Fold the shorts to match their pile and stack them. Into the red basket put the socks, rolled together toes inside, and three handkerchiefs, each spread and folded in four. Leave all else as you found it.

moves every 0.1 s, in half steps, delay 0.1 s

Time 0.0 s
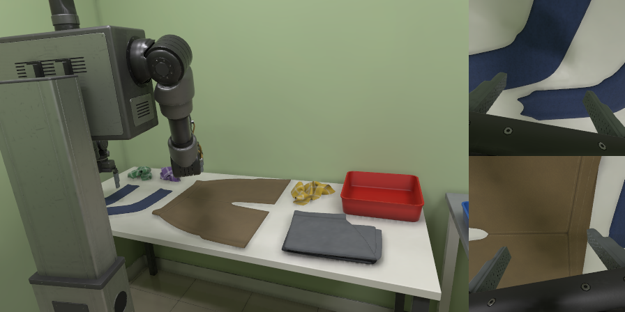C517 R440620583500600500402500519110e452585509 L337639602500600500598500481110e333589524

hold
R502502499
R508508494500502500500
R518520485502508499500
R532534473503512500500
R546546459504516499500
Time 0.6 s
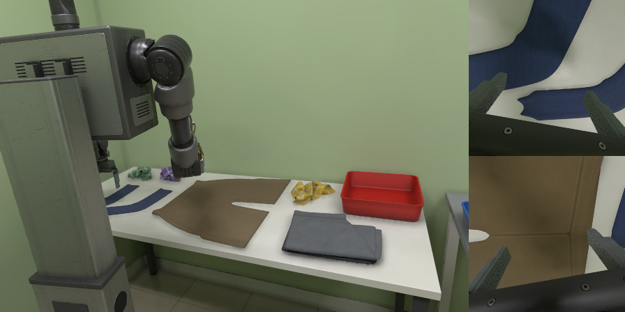C517 R441622582500600500402500521110e453585508 L337639602500600500598500481110e333589524

R560556444504520499500
R570564431505524496500
R582568418506528495500
R596568403508530491500
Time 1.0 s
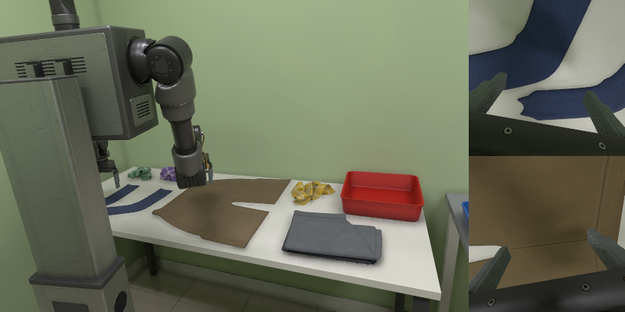C517 R454634570502600503407501536110e461592489 L337639602500600500598500481110e333589524

R605562391509530489500
R611554378511530485500
R614542368511530483500
R615526364513526481500
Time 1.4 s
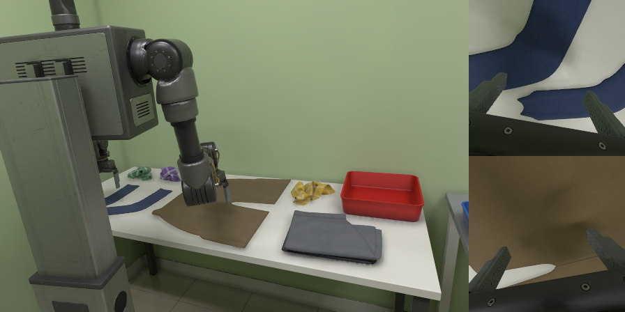C517 R475646548511599509416505555110e471595462 L337639602500600500598500481110e333589524

R610510363513520481500
R601494365515514480500
R586480373515508480500e567438353
R559476380510494484500e583420365
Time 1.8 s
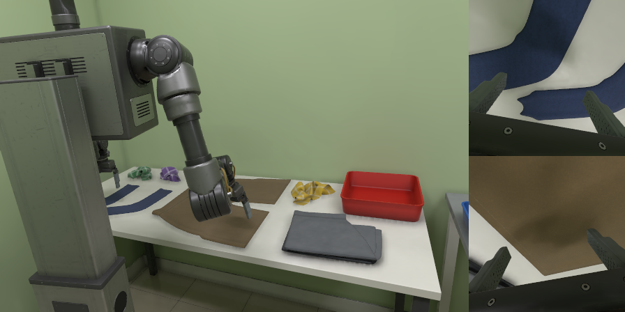C517 R494647525523596515424508565110e479590440 L337639602500600500598500481110e333589524

R522480383502478490500e597406385
R488486383495468497500e601394402
R463488382491464505500e595392423
R450486385489466512500e585394442
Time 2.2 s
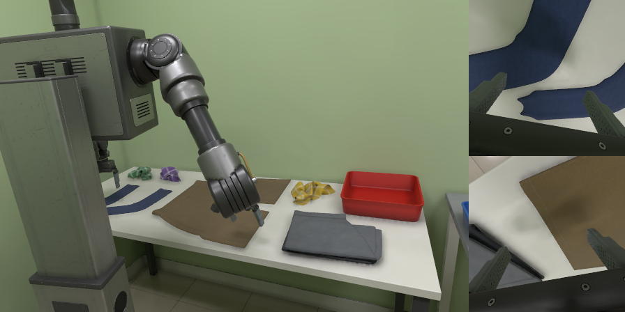C517 R499643499528594521417512554110e501567412 L337639602500600500598500481110e333589524

R443482386487470516500e576400457
R441482393486474517500e569408473
R446482402486478517500
R454482414486482517500
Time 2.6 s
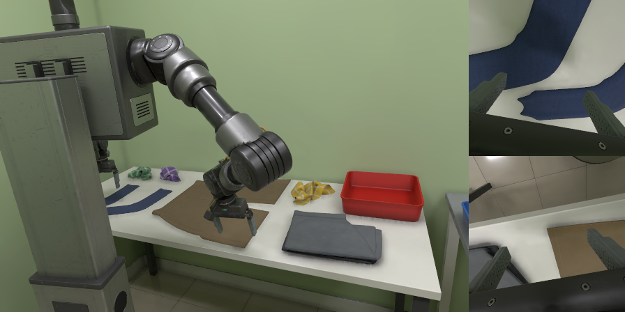C517 R490640479516597518408508538110e512552406 L337639602500600500598500481110e333589524

R462482430487488516500
R472486448491490511500
R484490469495494507500
R491496484
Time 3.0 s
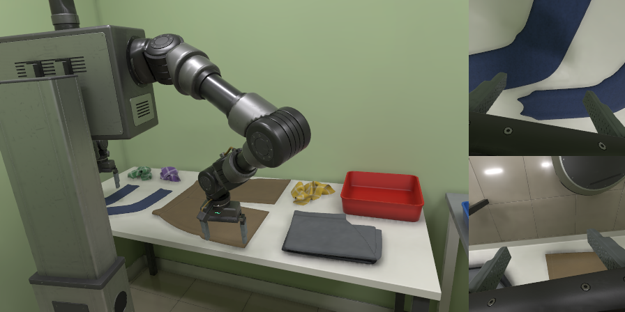C517 R483636465504599511404501528110e520541406 L337639602500600500598500481110e333589524

R497498497498500501500
hold
hold
hold
